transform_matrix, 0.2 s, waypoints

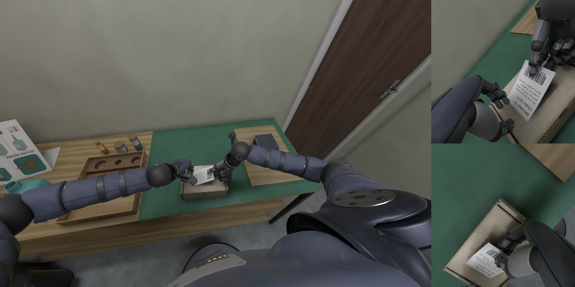R 445 -133 118, 26 81 -52, -10 -52 -85, 0, tips 15 39 124, 23 51 124, 6 50 124, -10 43 56, -22 42 51. L 459 -27 132, -2 -5 -100, -81 58 -2, 25, tips 15 -26 124, 24 -67 125, 6 -67 125, -10 -40 66, -21 -39 60. Base. Camera 123 -29 727, 60 -24 -76, -37 -93 0
right matrix: 0.959 -0.097 0.264 0.445 -0.276 -0.516 0.811 -0.133 0.057 -0.851 -0.522 0.118; gripper: 0.000; thumb: 0.015 0.039 0.124; index: 0.023 0.051 0.124; middle: 0.006 0.050 0.124; ring: -0.010 0.043 0.056; little: -0.022 0.042 0.051
left matrix: -0.582 -0.813 -0.015 0.459 -0.811 0.582 -0.052 -0.027 0.051 -0.018 -0.999 0.132; gripper: 0.025; thumb: 0.015 -0.026 0.124; index: 0.024 -0.067 0.125; middle: 0.006 -0.067 0.125; ring: -0.010 -0.040 0.066; little: -0.021 -0.039 0.060
base: 0.000 0.000 0.000

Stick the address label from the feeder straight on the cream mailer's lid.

right matrix: 0.960 -0.104 0.260 0.445 -0.275 -0.529 0.803 -0.133 0.055 -0.842 -0.536 0.113; gripper: 0.001; thumb: 0.015 0.047 0.121; index: 0.022 0.046 0.122; middle: 0.006 0.046 0.122; ring: -0.010 0.043 0.055
left matrix: -0.583 -0.812 -0.017 0.461 -0.811 0.583 -0.050 -0.050 0.051 -0.015 -0.999 0.115; gripper: 0.026; thumb: 0.015 -0.027 0.124; index: 0.023 -0.067 0.125
